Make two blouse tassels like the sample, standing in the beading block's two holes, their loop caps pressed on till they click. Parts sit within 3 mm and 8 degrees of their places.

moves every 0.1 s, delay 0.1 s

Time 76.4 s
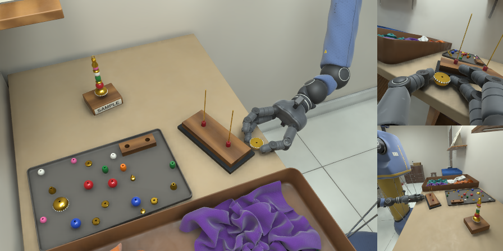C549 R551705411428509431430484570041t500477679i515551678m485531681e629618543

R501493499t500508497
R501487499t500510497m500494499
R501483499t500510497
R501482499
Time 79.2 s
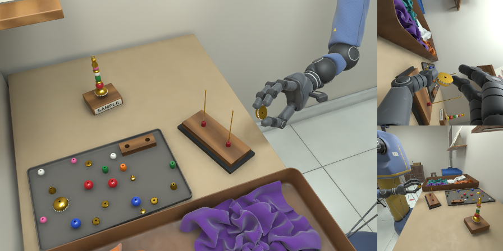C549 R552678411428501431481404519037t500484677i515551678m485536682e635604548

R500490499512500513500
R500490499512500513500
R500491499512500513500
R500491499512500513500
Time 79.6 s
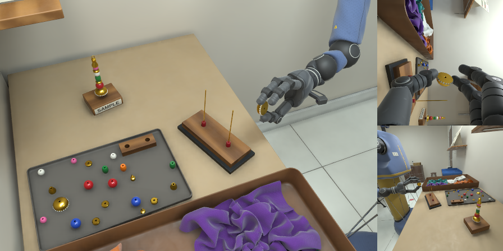C549 R551675411428499430498400503037t500484677i515551678m485536682e636602548

R500490498512501513500
R500490498512501514500
R500490499512500514500
R500490499511500513500
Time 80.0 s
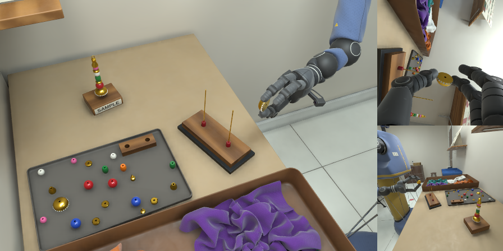C549 R551671411428497430522404482037t500484677i515551678m485536682e637601548

R499491499511501513500
R498491499512501513500
R498491499512501513500
R497492499512501513500
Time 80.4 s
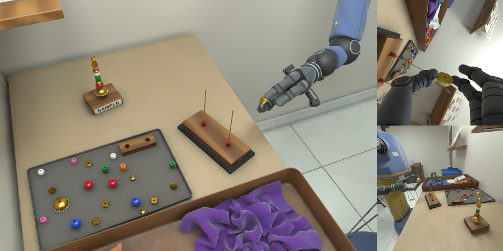C549 R550668411429495430538413468037t500484677i515551678m485536682e637600549

R496492498512501513500
R495492498512502513500
R495493499512502513500
R495494499511501513500
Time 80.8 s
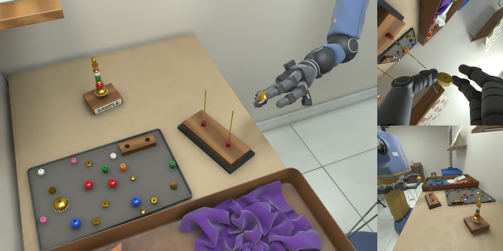C549 R548665411428493431553430452037t500484677i515551678m485536682e637600549

R494495499511501513500
R493496498512502513500
R493497498512502513500
R493497499512502513500e494501498
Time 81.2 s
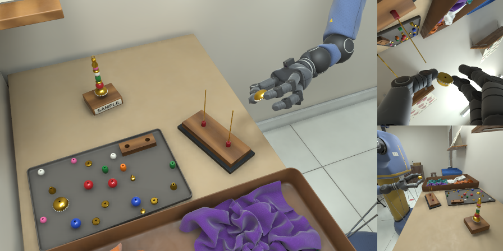C549 R544663410429491431564452440037t500484677i515551678m485536682e636601548

R493498499512502513500
R492498499512502514500
R493499499512502513500
R493499499512502513500
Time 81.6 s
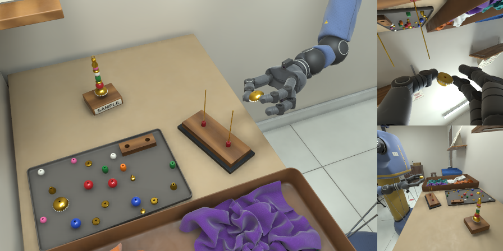C549 R541662410429489431570478432037t500484677i515551678m485536682e633602547

R493499499512502513500
R493499499512503513500
R492499499511503512500
R490499499509502510500
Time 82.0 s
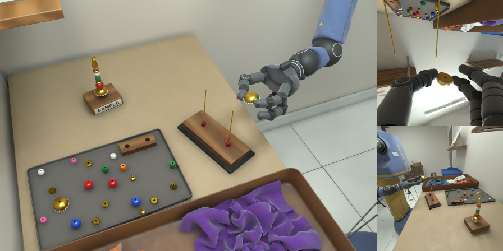C549 R537663410429487431569505428037t500484677i515551678m485536682e631604547

R488499498507502508500
R485500498504501505500
R484500499
R491499499
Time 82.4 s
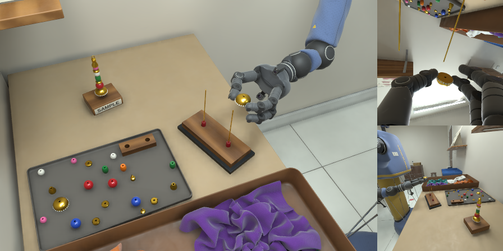C549 R531663410429485431566522428037t500484677i515551678m485536682e629607546

hold
hold
hold
hold
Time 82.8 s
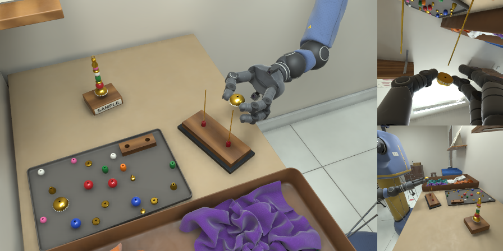C549 R529663410429485431566522428037t500484677i515551678m485536682e628608545

R498503497
R496507496
R497509496
R499507497
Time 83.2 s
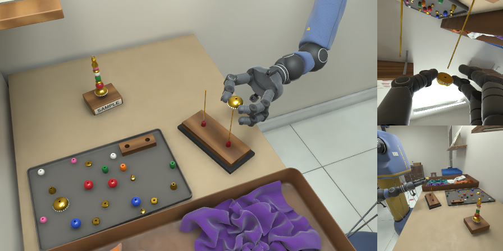C549 R527665409429485431566522428037t500484677i515551678m485536682e627610545

R500505498501500500500
R501503499
hold
R501499499
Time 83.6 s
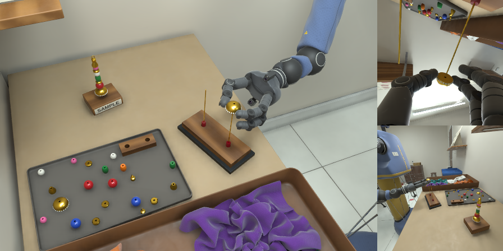C549 R527668409429486431566522428037t500484677i515551678m485536682e626612544

hold
hold
R501500499
R501501499
R501502499
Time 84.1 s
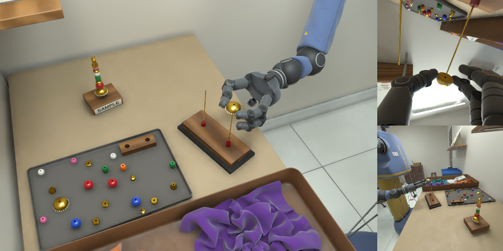C549 R527669409429486431566522428037t500484677i515551678m485536682e625612544

R501503499
R501503499
R501503498
R501505498
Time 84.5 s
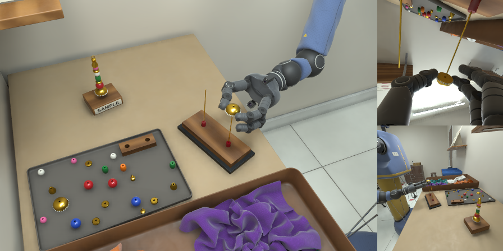C549 R527670409429486431566522428037t500484677i515551678m485536682e625613543

R501508499
R501511500
R501514500
R501514499
